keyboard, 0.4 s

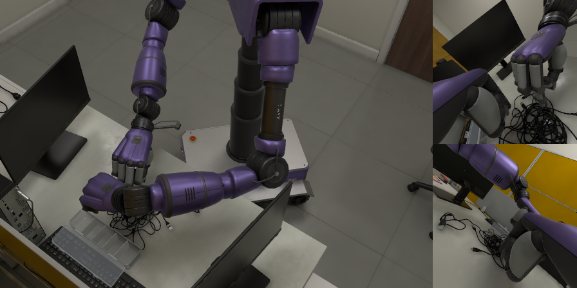R -278 1503 969, -9 83 -55, -14 -56 -82, 0, tips 37 77 141, 30 84 217, 10 76 130, -17 70 116, -39 68 105. L -373 1472 894, -16 98 13, 80 20 -56, 0, tips 37 -77 141, 30 -84 218, 11 -76 130, -17 -70 116, -39 -67 104. Camera 2286, 1 78 63, 100 -2 0

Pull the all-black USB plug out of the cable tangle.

R> f11 s1 index 1 0 1 L> f21
